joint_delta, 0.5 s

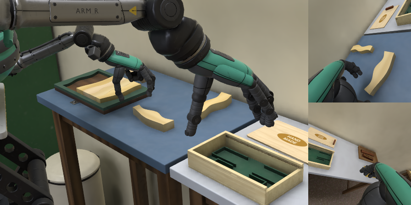R joints 36 113 -38 121 91 -43 23, 413 -419 269, 0 0 -100, 100 0 0, 96, tips 15 -12 123, 21 106 124, 4 106 125, -13 107 122, -28 104 102. L joints -11 25 -4 129 16 -69 12, 407 217 65, 8 -1 -100, -99 14 -8, 63, tips 15 -8 124, 24 -85 126, 7 -86 125, -10 -40 66, -21 -39 59. Torso joints 326. Base. Camera 132 -1086 638, 22 88 -41, 96 -28 -8

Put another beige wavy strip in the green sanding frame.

R500500499501500501501500 L624382317411206352772501t500500500i500500500m500499500r500500500l501500500 B500500500
